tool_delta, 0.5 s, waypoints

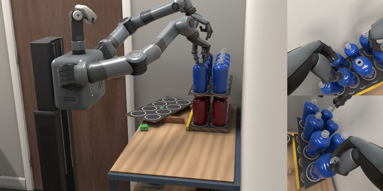R 278 419 1962, 0 100 0, 86 0 52, 16, tips 17 30 123, 25 62 124, 6 63 124, -14 42 56. L 307 326 2125, 0 100 0, -98 0 21, 40, tips 17 -19 123, 26 -75 125, 6 -75 125, -13 -40 67. Base. Camera 803, -1 29 96, 100 3 0

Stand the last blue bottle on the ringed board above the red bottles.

R499501496500500500506t500497500i500503500m500503500r500500500 L500500500500500500499t500499500i500500500m500500500r500500500 B500500500
